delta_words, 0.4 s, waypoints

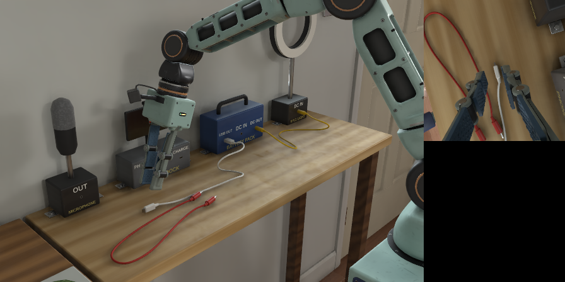R -130 496 952, -25 94 -23, -66 1 75, 26. Base. Camera 575, 0 40 92, 100 1 0

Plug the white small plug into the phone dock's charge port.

R down 2 near 1 tipleft 1
